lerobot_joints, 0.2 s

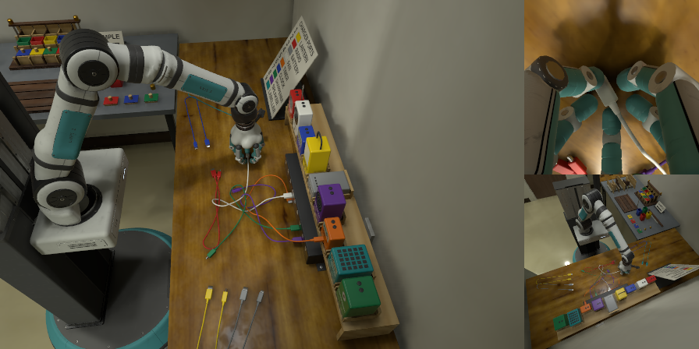R joints -20 25 103 1 50 111, 566 183 18, 3 2 -100, -3 -100 -2, 28, tips 0 -24 146, 20 -6 147, 13 17 147, -12 17 147, -20 -7 147. Torso joints 470. Base. Camera 507 -609 906, 9 62 -78, 99 -13 1
{"j1.pos": -19.6, "j2.pos": 25.3, "j3.pos": 103.0, "j4.pos": 0.7, "j5.pos": 49.5, "j6.pos": 110.8, "grip.pos": 18, "thumb_x.pos": 0.0, "thumb_y.pos": -24.2, "thumb_z.pos": 146.2, "index_x.pos": 20.0, "index_y.pos": -6.4, "index_z.pos": 146.8, "middle_x.pos": 12.7, "middle_y.pos": 17.2, "middle_z.pos": 146.8, "ring_x.pos": -11.9, "ring_y.pos": 16.6, "ring_z.pos": 147.2, "little_x.pos": -20.1, "little_y.pos": -6.6, "little_z.pos": 146.9, "t1.pos": 470.5, "forward.pos": 0.0, "left.pos": 0.0, "turn_left.pos": 0.0}

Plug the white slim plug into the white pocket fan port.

{"j1.pos": -19.7, "j2.pos": 25.6, "j3.pos": 103.0, "j4.pos": 0.4, "j5.pos": 49.5, "j6.pos": 111.1, "grip.pos": 14, "thumb_x.pos": 0.0, "thumb_y.pos": -25.7, "thumb_z.pos": 146.4, "index_x.pos": 15.0, "index_y.pos": -4.4, "index_z.pos": 146.8, "middle_x.pos": 9.7, "middle_y.pos": 13.2, "middle_z.pos": 146.8, "ring_x.pos": -7.9, "ring_y.pos": 11.6, "ring_z.pos": 147.2, "little_x.pos": -15.1, "little_y.pos": -4.6, "little_z.pos": 146.9, "t1.pos": 470.3, "forward.pos": 0.0, "left.pos": 0.0, "turn_left.pos": 0.0}
